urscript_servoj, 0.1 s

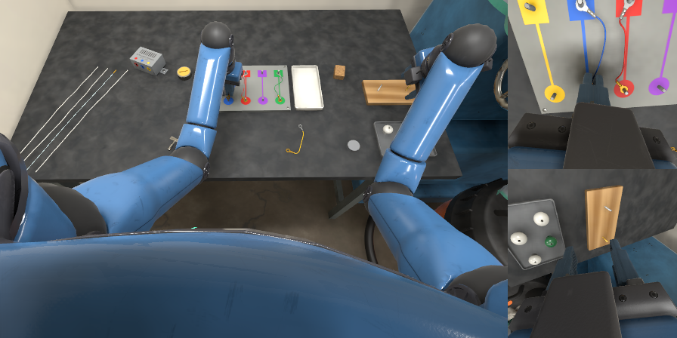R joints 11 31 108 0 -111 -120, 628 -321 166, 45 -9 -89, 85 34 40, 50. L joints -3 30 86 0 -107 -1, 632 188 39, 16 -1 -99, -7 -100 0, 3. Torso joints 560. Camera 89 10 682, 39 7 -92, 17 -98 0
servoj([0.1893, 0.5350, 1.8815, -0.0028, -1.9363, -2.0872]) # right
rq_move(118) # right
servoj([-0.0480, 0.5308, 1.5044, 0.0044, -1.8702, -0.0207]) # left
rq_move(246) # left
set_torso([0.560])

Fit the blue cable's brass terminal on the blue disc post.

servoj([0.1889, 0.5354, 1.8805, -0.0032, -1.9361, -2.0870]) # right
servoj([-0.0483, 0.4728, 1.5633, 0.0047, -1.7976, -0.0203]) # left
rq_move(255) # left
